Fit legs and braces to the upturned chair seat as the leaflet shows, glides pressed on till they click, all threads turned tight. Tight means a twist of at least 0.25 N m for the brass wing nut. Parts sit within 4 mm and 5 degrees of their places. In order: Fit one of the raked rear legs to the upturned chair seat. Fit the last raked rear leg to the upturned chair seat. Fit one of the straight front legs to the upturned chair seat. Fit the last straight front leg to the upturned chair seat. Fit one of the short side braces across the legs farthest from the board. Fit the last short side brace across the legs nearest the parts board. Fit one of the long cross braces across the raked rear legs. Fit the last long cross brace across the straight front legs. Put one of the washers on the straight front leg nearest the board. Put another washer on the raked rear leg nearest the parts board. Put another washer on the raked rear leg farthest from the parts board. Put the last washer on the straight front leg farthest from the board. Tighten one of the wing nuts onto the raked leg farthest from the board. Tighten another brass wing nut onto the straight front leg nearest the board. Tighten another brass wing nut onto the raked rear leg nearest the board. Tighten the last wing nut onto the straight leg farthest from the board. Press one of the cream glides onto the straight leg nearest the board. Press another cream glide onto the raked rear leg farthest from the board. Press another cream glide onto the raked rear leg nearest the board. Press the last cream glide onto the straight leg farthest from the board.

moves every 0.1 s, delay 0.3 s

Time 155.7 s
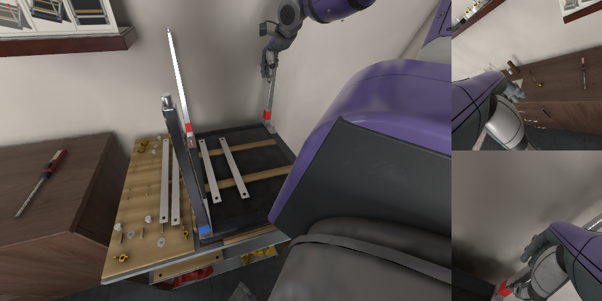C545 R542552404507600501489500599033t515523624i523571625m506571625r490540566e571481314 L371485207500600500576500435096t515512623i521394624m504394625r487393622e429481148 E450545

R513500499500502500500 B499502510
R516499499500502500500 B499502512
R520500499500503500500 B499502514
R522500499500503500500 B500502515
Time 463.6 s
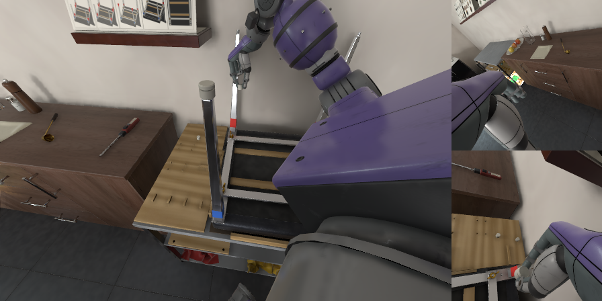C545 R517549384513598487434518573006t516532624i516560625m507545563r489543555e571540333 L370485208500600500576500435096t515512623i521394624m504394625r487393622e428482149 E450545

R558471513502524500500e514483492
R559470511503524500500e508489495
R558472510503524500500e506490495
R559472509504525500500e507485494
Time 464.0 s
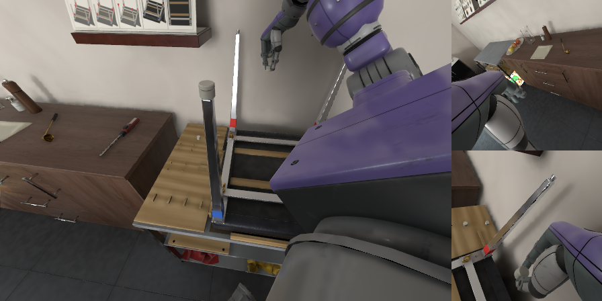C545 R541537391508598483462519591006t516532624i516560625m507545563r489543555e580529328 L370485208500600500576500435096t515512623i521394624m504394625r487393622e428482149 E450545

R560472508504526500500e508481490
R559473506505525499500t502511497e510475490
R559473506506524498500
R560473505506525498500
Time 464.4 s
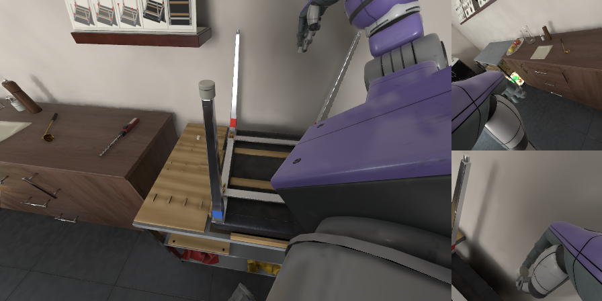C545 R566525395500599486497514599006t516532624i516560625m507545563r489543555e583524326 L370485208500600500576500435096t515512623i521394624m504394625r487393622e428482149 E450545

R558476505506524498500
R554479505505523497500
R547484505504520497500
R538490504503516497500
